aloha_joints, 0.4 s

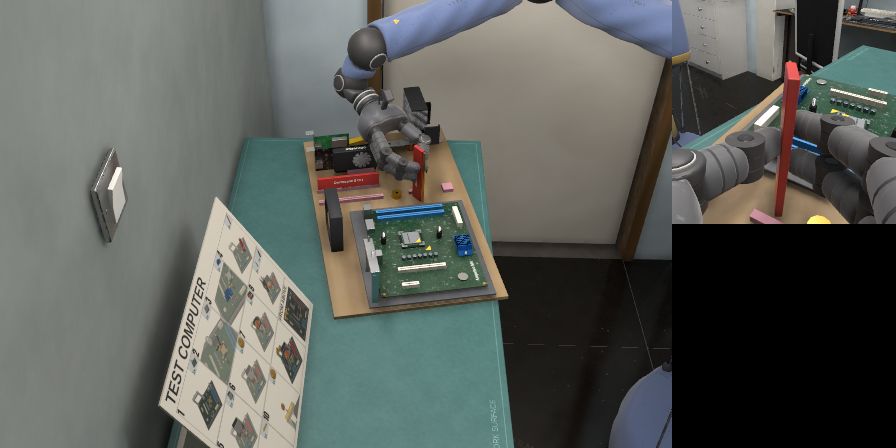R joints 104 34 -116 71 -59 91 108, 811 -133 891, -57 78 -27, 81 59 1, 1, tips 0 -11 176, 15 12 177, -15 12 177. Torso joints 425. Base. Camera 830 1218 1939, 8 -74 -67, -100 -9 -3
[1.823, 0.595, -2.024, 1.234, -1.021, 1.585, 1.883, 0.00, 0.000, -0.011, 0.176, 0.015, 0.012, 0.177, -0.015, 0.012, 0.177, 0.425, 0.000, 0.000, 0.000]

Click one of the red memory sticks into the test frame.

[1.957, 0.579, -2.075, 1.312, -1.063, 1.404, 1.902, 0.00, 0.000, 0.013, 0.162, 0.015, -0.007, 0.168, -0.015, -0.007, 0.168, 0.425, 0.000, 0.000, 0.000]
